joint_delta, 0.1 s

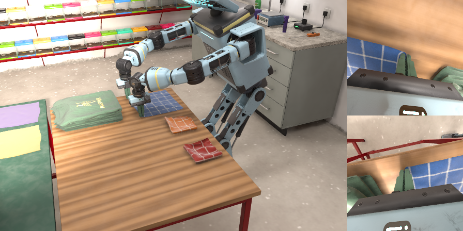R joints 102 8 -92 45 84 -79 -54, 631 -110 793, -4 0 -100, -100 -3 3, 2. L joints 102 15 -92 55 84 -79 -48, 617 136 793, -4 0 -100, 100 3 -4, 3. Torso joints 418. Base. Camera 996 1660 1693, -30 -81 -50, -93 36 -2

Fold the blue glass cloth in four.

R497503499505499501504502 L498502499505498501503502 B500500500
